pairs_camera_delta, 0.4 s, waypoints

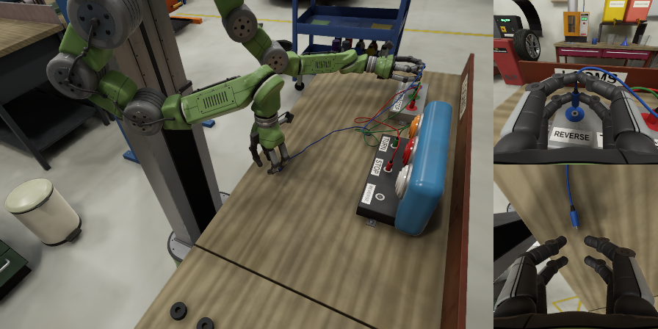R 66 -3 859, 10 71 69, 62 49 -60, 26, tips 19 -21 147, 18 21 146, -18 22 146, -18 -21 147. L 617 -335 1050, 92 23 -31, -38 67 -64, 0, tips 19 8 143, 18 -5 142, -18 -11 144, -18 11 144. Base. Camera 1513, -11 -72 -69

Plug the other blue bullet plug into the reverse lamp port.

R: position x=+8 y=-4 z=+6 rotation rx=-0.2 ry=-1.5 rz=-1.3 grip=+1 index index_x=+0 index_y=+0 index_z=+0 middle middle_x=+0 middle_y=+0 middle_z=+1 ring ring_x=+0 ring_y=+0 ring_z=+0 | L: position x=+0 y=+2 z=+2 rotation rx=+0.0 ry=-0.1 rz=+0.0 thumb thumb_x=+0 thumb_y=-23 thumb_z=-14 index index_x=+0 index_y=+30 index_z=-22 middle middle_x=+0 middle_y=+37 middle_z=-25 ring ring_x=+0 ring_y=-38 ring_z=-26 | base forward=+0 left=+0 turn_left=+0.0
